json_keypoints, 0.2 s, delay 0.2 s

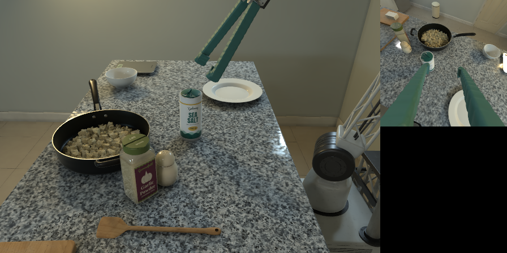R 559 -57 219, 53 13 -84, 28 -96 3, 130. Camera 577 1019 608, 4 -86 -51, -100 -4 0
{"arm": {"points": [495.0, -72.5, 319.2, 538.0, 14.5, 216.2, 580.1, -129.2, 221.4]}}

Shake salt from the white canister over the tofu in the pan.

{"arm": {"points": [464.6, -3.1, 255.4, 519.2, 92.6, 166.6, 564.8, -50.2, 167.3]}}
